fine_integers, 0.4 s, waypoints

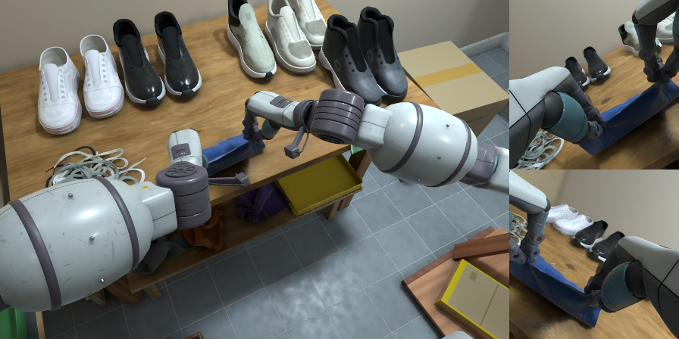R 644 -15 858, 26 18 -95, 92 25 30, 0, tips 20 50 154, 31 64 155, 6 64 154. L 630 137 843, 29 -14 -95, -95 8 -30, 0, tips 21 -49 154, 30 -64 155, 5 -60 154. Base. Camera 169 220 1495, 50 -25 -83, -43 -90 1
64419,-1499,85794,18004,24080,4674,0,1992,4997,15387,3146,6376,15536,567,6364,15424,62962,13660,84347,-20049,22118,-4521,0,2069,-4890,15392,3001,-6409,15536,515,-6013,15422,0,0,0

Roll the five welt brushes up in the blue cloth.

67615,-1058,85849,18568,25314,3251,0,2299,6775,14764,2942,5039,15068,657,5963,15214,65566,13962,84417,-21262,22799,-3308,0,2249,-6682,14764,2912,-5104,14966,586,-5582,15180,6,1,-1
